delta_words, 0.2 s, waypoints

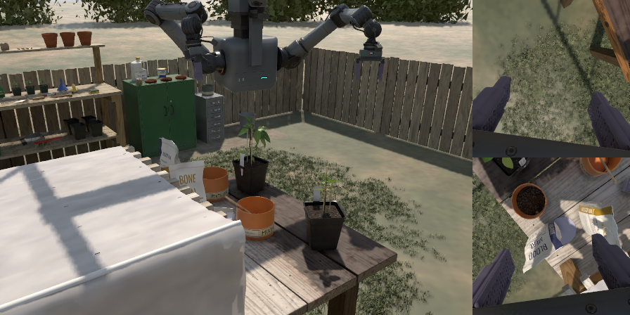R -164 316 1778, 11 99 -8, 17 -10 -98, 94. L 616 350 1930, -1 99 -10, -99 0 10, 94. Base. Camera 1839, 0 36 93, 100 0 0

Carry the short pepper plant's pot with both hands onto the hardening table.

R right 0 tipaway 0 L right 0 tipaway 0 B559500465
